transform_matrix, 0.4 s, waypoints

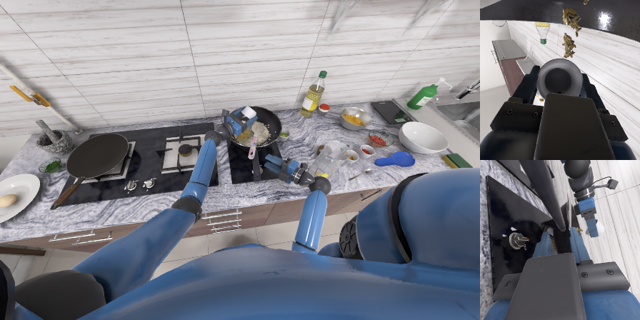R 463 -204 126, 74 66 -16, 24 -4 97, 35. L 707 -163 189, 55 -83 4, 83 55 9, 69. Base. Head -10 56. Camera 100 -12 713, 55 -10 -83, -17 -98 0
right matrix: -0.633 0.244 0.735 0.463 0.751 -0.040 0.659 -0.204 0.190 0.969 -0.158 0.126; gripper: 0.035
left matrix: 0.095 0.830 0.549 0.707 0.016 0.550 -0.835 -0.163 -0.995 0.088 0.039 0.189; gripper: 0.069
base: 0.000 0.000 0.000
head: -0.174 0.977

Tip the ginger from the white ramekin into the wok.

left matrix: 0.127 0.828 0.547 0.707 -0.051 0.556 -0.830 -0.162 -0.991 0.077 0.113 0.197; gripper: 0.059
head: -0.172 0.977
